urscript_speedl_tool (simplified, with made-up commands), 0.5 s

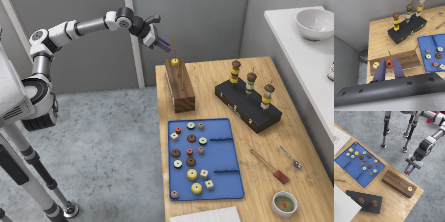R -38 774 1065, 70 71 10, 14 -1 -99, 21. Base. Camera 1044, -4 74 67, 100 5 0

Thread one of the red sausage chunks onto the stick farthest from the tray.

speedl(in_tool([0.029, -0.094, -0.036, 0.03, 0.00, -0.02]), a=5)
rq_move(212)
set_base([0.000, 0.000, 0.000])
